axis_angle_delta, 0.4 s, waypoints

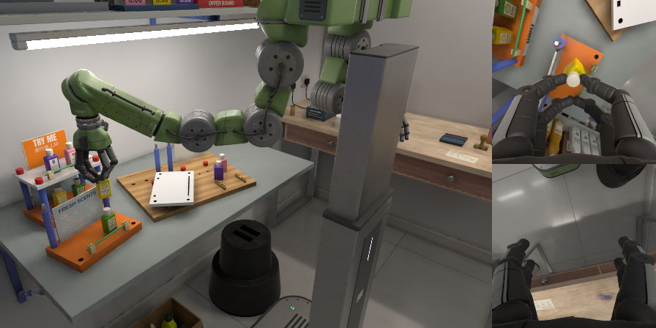R 10 -591 127, 0 0 -100, 97 -24 0, 126, tips 18 -74 147, 18 74 147, -18 74 147, -18 -74 147. L 445 527 196, 0 0 -100, -84 -55 0, 13, tips 18 13 146, 18 -16 146, -18 -6 143, -18 5 143. Base. Camera -438 958 677, 57 -70 -44, -77 -64 2

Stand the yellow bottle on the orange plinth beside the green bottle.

right position: 0.0 0.0 0.0; rotation: -0.92 -0.39 -0.06 0.1; middle: 0.0 0.0 0.0; ring: 0.0 0.0 0.0
left position: -4.2 7.2 -3.5; rotation: 0.02 -0.03 1.00 18.6; gripper: 0.0; thumb: 0.0 -1.5 -0.6; index: 0.0 2.3 -1.0; middle: 0.0 1.1 -0.5; ring: 0.0 -1.2 -0.6
base: 0.0 0.0 0.0
